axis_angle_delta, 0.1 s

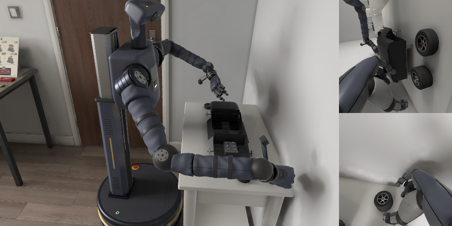R 654 -349 71, -2 67 -74, 100 2 0, 45, tips 15 6 124, 15 88 125, 6 44 75, -10 40 66, -22 40 60. L 481 295 81, 77 -23 -59, 29 96 0, 45, tips 15 -6 125, 15 -88 126, 6 -43 75, -10 -40 66, -21 -39 60. Base. Camera 365 -1153 758, -13 86 -49, 99 15 0

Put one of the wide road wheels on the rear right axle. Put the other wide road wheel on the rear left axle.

right position: 0.0 0.0 0.0; gripper: 4.6; thumb: 0.0 0.0 0.0; index: 0.0 0.0 0.0; middle: 0.0 0.0 0.0; ring: 0.0 0.0 0.0; little: 0.0 0.0 0.0
left position: 0.0 0.0 -0.2; rotation: 0.99 0.15 -0.01 0.1; gripper: 4.5; thumb: 0.0 0.0 0.0; index: 0.0 0.0 0.0; middle: 0.0 0.0 -0.1; little: 0.1 0.0 -0.1
base: 0.0 0.0 0.0
